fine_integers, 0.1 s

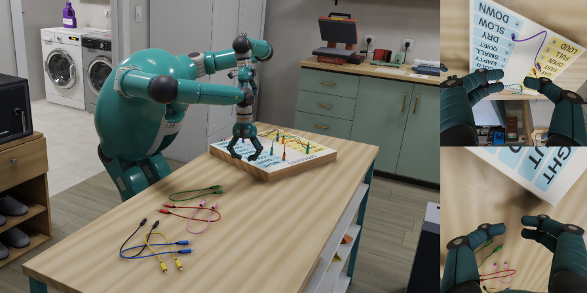R 559 -152 84, 10 -1 -99, 97 22 10, 22, tips 0 -21 130, 12 19 131, -12 19 130. L 439 108 231, 25 1 -97, 3 100 2, 29, tips 0 24 130, 12 -22 130, -12 -22 130. Base. Camera 1202 -1532 705, -45 82 -35, 87 50 6
55856,-15244,8370,19004,23855,810,2243,0,-2055,12956,1152,1902,13070,-1151,1894,13034,43860,10806,23130,465,28883,186,2913,0,2393,12971,1152,-2214,13022,-1151,-2246,13031,0,0,0

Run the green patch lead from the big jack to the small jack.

54026,-18691,8131,22556,20630,644,2235,0,-2077,12969,1152,1890,13078,-1151,1927,13000,43420,10517,22496,86,28873,47,2918,0,2303,13003,1152,-2223,13014,-1151,-2295,13021,-9,-1,1
